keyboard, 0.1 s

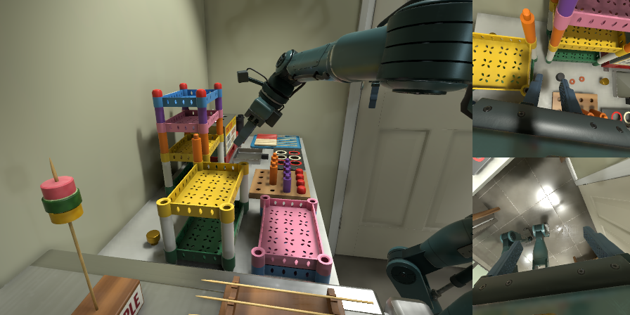R 497 146 912, 0 100 0, 48 0 88, 110. L 10 185 612, -55 81 19, 32 0 95, 31. Base. Camera 379, -1 36 93, 100 2 0

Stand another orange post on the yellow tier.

L> d19 f11 w11
